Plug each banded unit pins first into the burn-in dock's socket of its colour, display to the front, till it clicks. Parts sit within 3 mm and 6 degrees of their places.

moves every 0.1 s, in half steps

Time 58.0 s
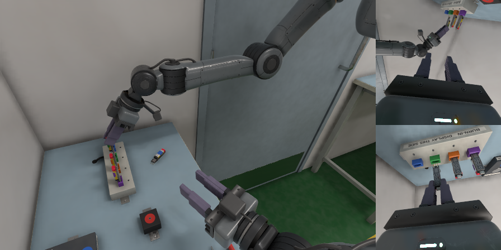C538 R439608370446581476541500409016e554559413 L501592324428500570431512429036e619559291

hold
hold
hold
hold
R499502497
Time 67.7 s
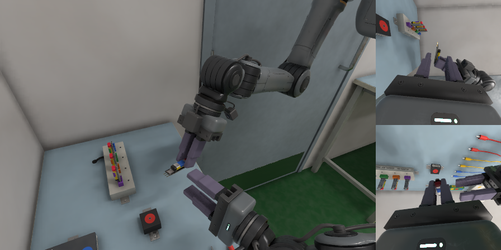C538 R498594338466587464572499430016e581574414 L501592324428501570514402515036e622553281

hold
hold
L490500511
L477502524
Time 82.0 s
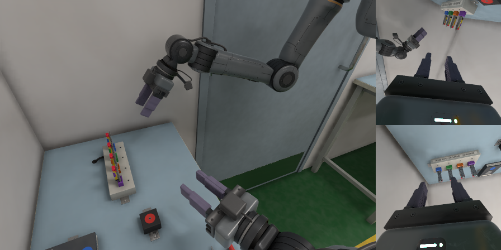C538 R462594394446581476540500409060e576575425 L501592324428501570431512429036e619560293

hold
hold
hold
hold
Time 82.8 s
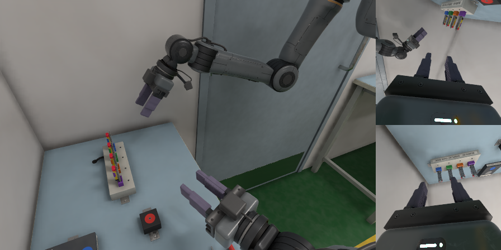C538 R462594394446581476540500409060e576575425 L501592324428501570431512429036e619560293

done
